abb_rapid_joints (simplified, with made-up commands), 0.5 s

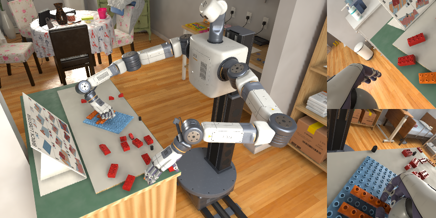R joints 77 18 -83 35 114 -98 -108, 613 -176 24, -7 -5 -100, -58 81 0, 4, tips 18 33 106, 19 59 108, 6 45 63, -10 43 55, -22 42 50. L joints 62 75 -59 103 73 -60 18, 565 394 128, 0 0 -100, -98 17 0, 96, tips 15 12 123, 21 -106 124, 4 -106 125, -13 -107 122, -28 -104 102. Torso joints 659. Base. Camera 856 959 888, -38 -72 -58, -88 47 -1
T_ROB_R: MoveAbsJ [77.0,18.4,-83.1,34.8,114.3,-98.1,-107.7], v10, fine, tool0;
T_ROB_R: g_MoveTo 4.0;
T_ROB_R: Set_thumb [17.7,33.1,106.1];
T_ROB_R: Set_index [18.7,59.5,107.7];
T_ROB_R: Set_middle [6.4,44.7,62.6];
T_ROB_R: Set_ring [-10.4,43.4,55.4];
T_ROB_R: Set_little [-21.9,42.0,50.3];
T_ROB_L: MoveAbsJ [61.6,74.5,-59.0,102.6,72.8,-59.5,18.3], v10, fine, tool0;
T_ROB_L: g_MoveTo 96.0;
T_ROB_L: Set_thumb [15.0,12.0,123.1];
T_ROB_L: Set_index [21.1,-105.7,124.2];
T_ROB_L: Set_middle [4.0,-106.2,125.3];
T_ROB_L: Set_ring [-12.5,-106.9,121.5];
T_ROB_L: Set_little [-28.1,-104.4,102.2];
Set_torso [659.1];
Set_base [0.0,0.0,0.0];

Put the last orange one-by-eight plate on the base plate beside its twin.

T_ROB_R: MoveAbsJ [76.4,18.2,-83.0,34.4,114.0,-97.7,-108.1], v20, fine, tool0;
T_ROB_R: g_MoveTo 0.0;
T_ROB_R: Set_thumb [18.2,37.9,103.6];
T_ROB_R: Set_index [19.5,53.8,105.0];
T_ROB_R: Set_middle [6.4,44.8,62.6];
T_ROB_R: Set_ring [-10.6,43.7,55.2];
T_ROB_R: Set_little [-21.5,42.0,50.3];
Set_base [0.0,0.1,0.0];
